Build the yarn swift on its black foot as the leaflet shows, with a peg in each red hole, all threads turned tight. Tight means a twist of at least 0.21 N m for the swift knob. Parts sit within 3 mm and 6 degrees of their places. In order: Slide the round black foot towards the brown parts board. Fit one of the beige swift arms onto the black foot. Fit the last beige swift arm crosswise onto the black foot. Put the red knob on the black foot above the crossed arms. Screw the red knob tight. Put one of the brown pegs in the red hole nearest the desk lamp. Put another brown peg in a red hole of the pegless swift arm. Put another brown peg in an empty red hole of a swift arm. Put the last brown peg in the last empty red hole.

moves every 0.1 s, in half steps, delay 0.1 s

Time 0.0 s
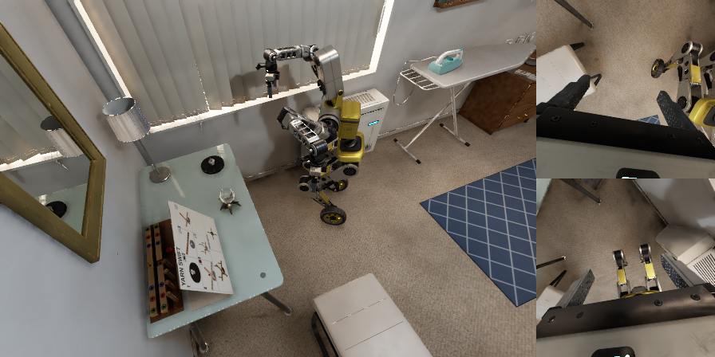C550 R494715602500600500523500597110e554677639 L541740444500600500523500597110e512694509

hold
R500496500 L500496500
R500486500e500486500 L500486500e500486500
R500472500e500468500 L500472500e500470500
R500458500e500458500 L500458500e500458500
R500450500e498458498 L500450500e502456500
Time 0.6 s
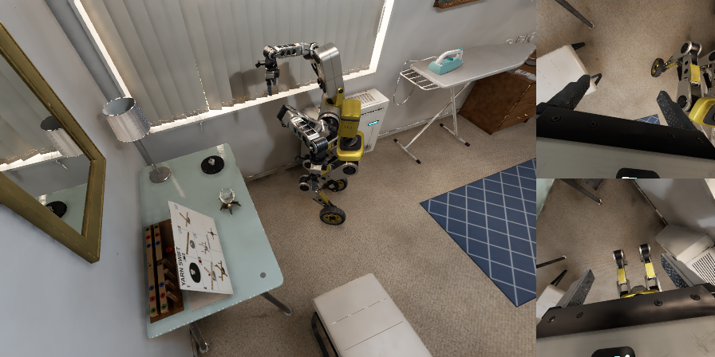C550 R494710602500600500523500597110e554674639 L541736444500600500523500597110e512691509

R500450500e498460498 L500450500e502456500
R500454500e500460498 L500454500e502458500
R500458500e500460500 L500458500e500460500
R500460500e500460500 L500460500e500460500
R500462500e500460502 L500462500e500460500
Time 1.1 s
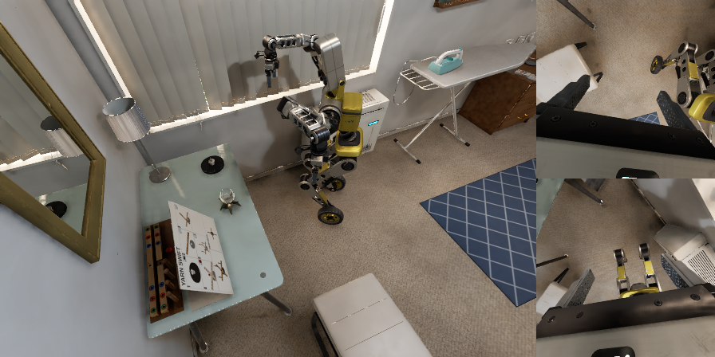C550 R494698602500600500523500597110e553663638 L541724444500600500523500597110e512679509

R500462500e500460500 L500462500e500460500
R500462500e500460500 L500462500e500460500
R500462500e500460500 L500462500e500460500
R500462500e500460500 L500462500e498462500
R500468500e502460502 L500468500e496464499
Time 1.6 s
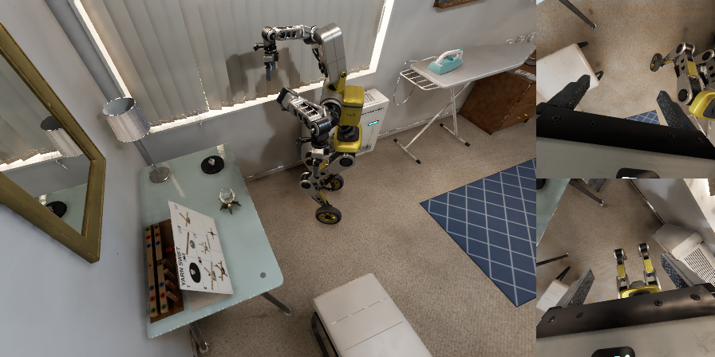C550 R494687602500600500523500597110e553652639 L541712444500600500523500597110e512668509

R500482500e501468504 L500482500e496472499
R500494500
hold
hold
hold
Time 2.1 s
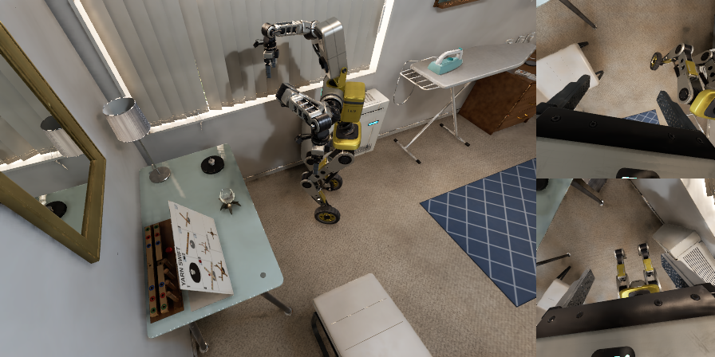C550 R494683602500600500523500597110e554646639 L541709444500600500523500597110e512662509

hold
B500500501
B500500505
B500500510
B500500516
B500500522
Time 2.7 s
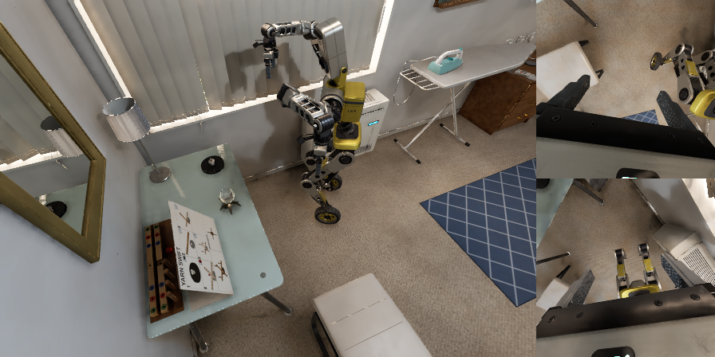C550 R493683600500600500521500598110e553646639 L544709443500600500521500598110e513662508

L502500500 B500500528
R501500498 B500500534
B500500539
L501500498 B500500544
B500500549
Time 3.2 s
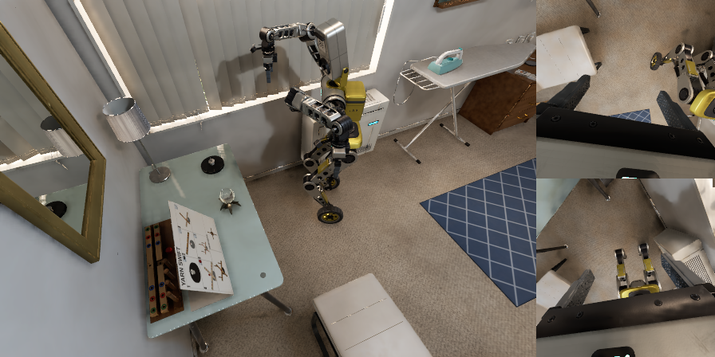C550 R492683588500600500509500600110e546646634 L561709438500600500509500600110e522662500

B500500553
B500500558
L502500501 B500500562
B500500566
B500500569
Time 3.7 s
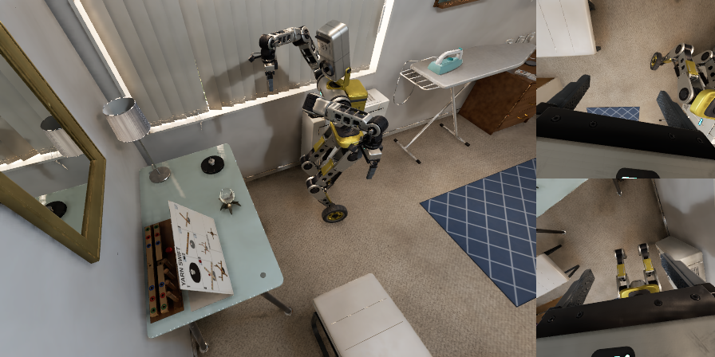C550 R492683566500600500487500599110e535646623 L593709435500600500487500599110e540662486

B500500573
R500500497 B500500576
B500500578
B500500580
B500500582
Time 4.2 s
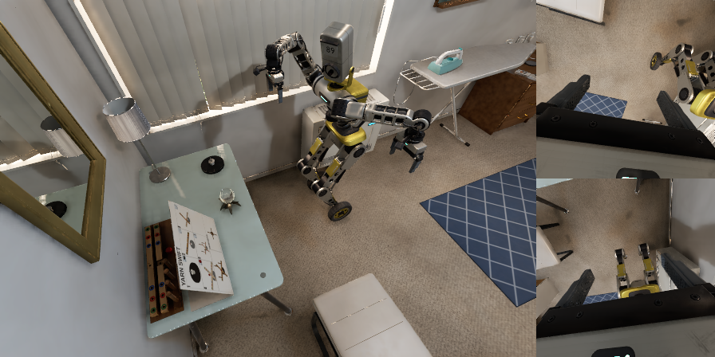C550 R500683537500600500459500591110e525646605 L633709441500600500459500591110e568662476

B500500583
B500500584
B500500585
B500500585
B500500585
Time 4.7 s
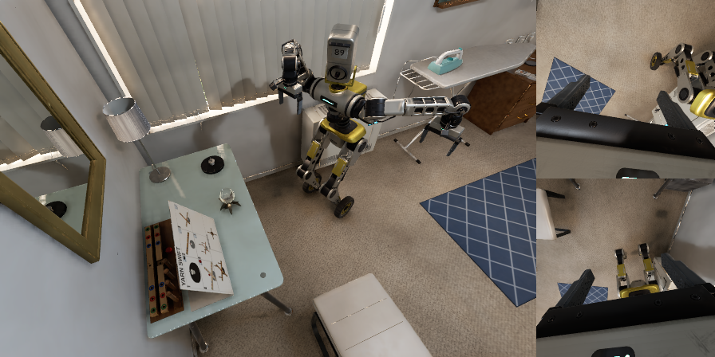C550 R517683510500600500432500574110e520646582 L675709461500600500432500574110e601662473

B500500584
B500500583
B500500581
B500500579
B500500577
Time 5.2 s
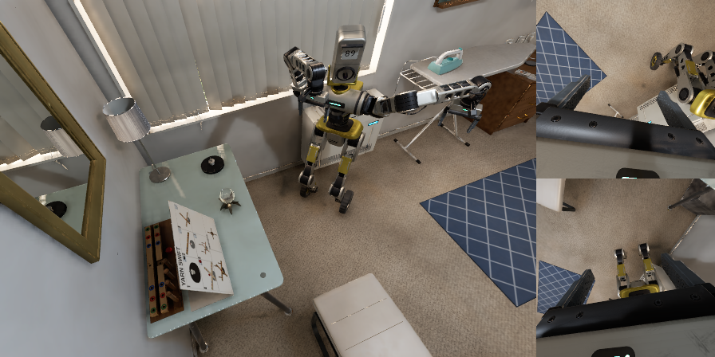C550 R543683490500600500413500549110e523646560 L708709493500600500413500549110e634662481

B500500575
B500500572
B500500568
B500500564
B500500560
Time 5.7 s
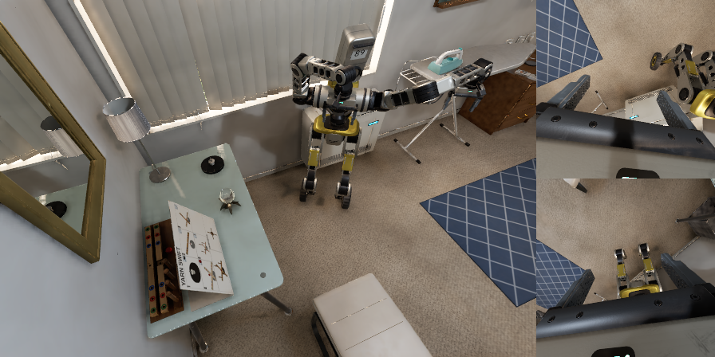C550 R569683480500600500403500523110e531646541 L727709528500600500403500523110e659662497

R498498501 B500500556
B500500552
B500500547
B500500541
L501500498 B500500536
